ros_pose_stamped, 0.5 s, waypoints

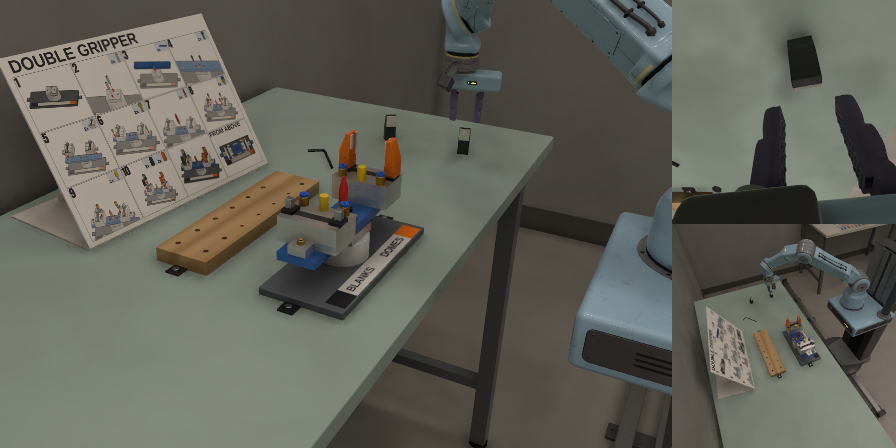R 533 -346 85, 0 1 -100, -97 -25 0, 34. Base. Camera 97 1002 549, 41 -79 -45, -88 -47 2
pose: {position: {x: 0.5335, y: -0.3457, z: 0.0847}, orientation: {x: -0.790, y: 0.613, z: 0.003, w: 0.002}}
gripper: {position: 0.0339}
base: {forward: 0.0000, left: 0.0000, turn_left: 0.000}

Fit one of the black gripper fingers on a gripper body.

pose: {position: {x: 0.5328, y: -0.3556, z: 0.0791}, orientation: {x: -0.783, y: 0.623, z: -0.001, w: 0.001}}
base: {forward: 0.0000, left: 0.0001, turn_left: 0.000}
